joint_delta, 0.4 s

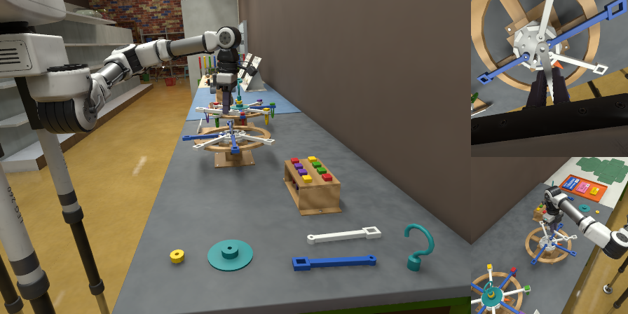R joints -75 105 80 104 72 102 -8, 663 183 192, -10 5 -99, -39 -92 0, 11. Torso joints 607. Base. Camera 497 -791 402, 18 92 -36, 98 -21 -6

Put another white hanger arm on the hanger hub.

R436495529507563486868489 T499 B500500500
